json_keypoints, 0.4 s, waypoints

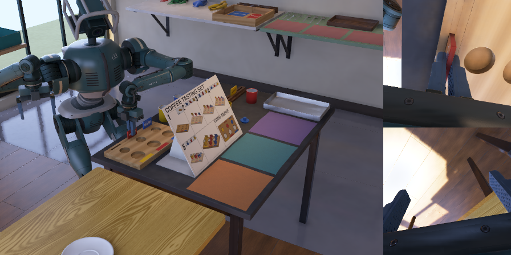R 283 -374 214, -1 -1 -100, 25 97 -1, 110. L 368 -7 47, 1 1 -100, 93 36 1, 5. Base. Camera 1945 -839 1007, -71 52 -47, 59 80 0
{"right": {"points": [284.1, -373.3, 333.6, 266.9, -437.0, 214.2, 300.0, -311.3, 213.1]}, "left": {"points": [366.9, -8.3, 167.2, 379.7, -2.8, 47.3, 355.9, -11.9, 47.1]}, "base": [0.0, 0.0, 0.000]}

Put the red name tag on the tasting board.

{"right": {"points": [284.9, -373.5, 333.4, 267.5, -437.2, 213.9, 300.6, -311.4, 212.8]}, "left": {"points": [368.0, -9.0, 166.2, 389.8, 0.8, 46.3, 346.4, -15.7, 46.1]}, "base": [0.1, -0.1, 0.000]}
